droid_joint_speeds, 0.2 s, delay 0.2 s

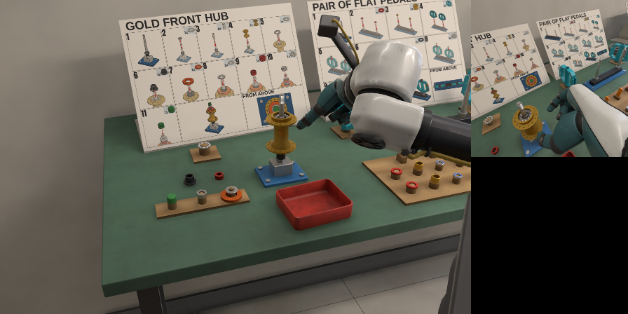R joints -15 25 120 -23 -76 120, 399 -423 137, 68 -2 -73, -3 -100 0, 25, tips 15 19 124, 16 74 125, 7 44 74, -10 40 66, -22 39 59. Torso joints 457. Base. Camera 164 245 458, 44 -75 -50, -87 -49 -4

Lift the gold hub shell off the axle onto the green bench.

[0.45, -0.16, -0.50, -0.09, 0.15, -0.12, 0.74, 0.000, 0.000, 0.000, 0.000, 0.000, 0.000, 0.000, 0.000, 0.000, 0.000, 0.000, 0.000, 0.000, 0.000, 0.000, 0.000, 0.000, 0.000, 0.00]
